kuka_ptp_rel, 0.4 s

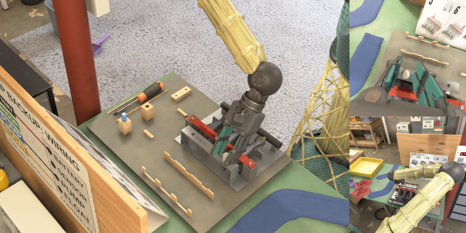R joints 122 50 47 126 62 64 97, 714 -250 122, 50 -13 -86, -26 -97 0, 36. Torso joints 612. Camera 1481 72 1108, -59 -37 -72, -54 84 1

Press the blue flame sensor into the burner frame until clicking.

PTP_REL {A1 4.26, A2 2.84, A3 -0.04, A4 -0.19, A5 4.30, A6 0.93, A7 -4.71}
GRIP(33.1)
